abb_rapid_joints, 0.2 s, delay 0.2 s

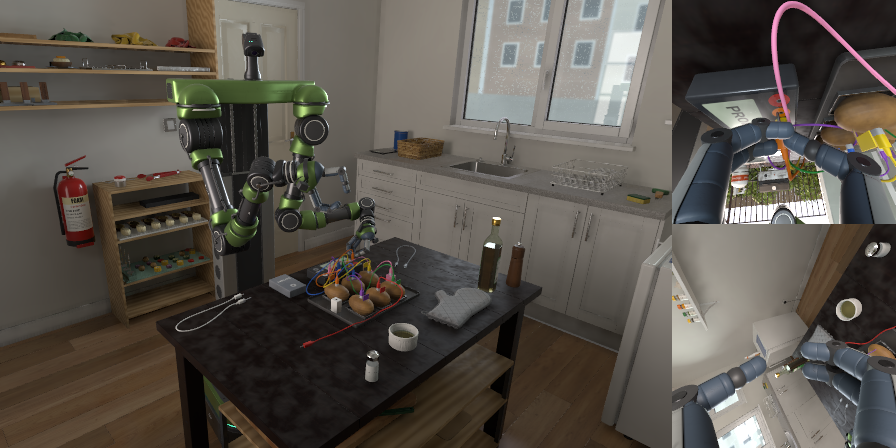R joints -3 28 117 54 -58 155, 672 -32 1223, 56 64 -52, -39 -36 -85, 34, tips 0 -26 129, 12 24 131, -12 25 131. L joints 71 -20 120 61 -106 137, 261 321 827, 13 -61 -78, 99 3 14, 0, tips 0 8 129, 12 0 128, -12 -12 131. Torso joints 593. Base. Camera 1618 -719 1549, -78 54 -32, 57 82 2
T_ROB_R: MoveAbsJ [-2.5,28.2,116.8,54.3,-58.3,154.8], vmax, fine, tool0;
T_ROB_R: g_MoveTo 33.5;
T_ROB_R: Set_thumb [0.0,-25.8,129.2];
T_ROB_R: Set_index [11.5,24.5,130.6];
T_ROB_R: Set_middle [-11.5,25.1,130.6];
T_ROB_L: MoveAbsJ [71.1,-20.5,120.4,61.1,-105.8,137.1], vmax, fine, tool0;
T_ROB_L: g_MoveTo 0.0;
T_ROB_L: Set_thumb [0.0,8.1,129.3];
T_ROB_L: Set_index [11.5,0.5,127.5];
T_ROB_L: Set_middle [-11.5,-12.1,131.3];
Set_torso [592.7];
Set_base [0.0,0.0,0.0];

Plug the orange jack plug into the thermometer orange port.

T_ROB_R: g_MoveTo 33.6;
T_ROB_R: Set_thumb [0.0,-26.0,129.2];
T_ROB_R: Set_index [11.5,24.0,130.3];
T_ROB_R: Set_middle [-11.5,25.5,130.9];
T_ROB_L: MoveAbsJ [71.1,-20.5,119.5,62.5,-105.7,137.4], vmax, fine, tool0;
T_ROB_L: Set_thumb [0.0,-1.6,122.7];
T_ROB_L: Set_index [11.5,1.4,126.5];
T_ROB_L: Set_middle [-11.5,0.1,126.1];
Set_base [0.1,-0.1,0.0];
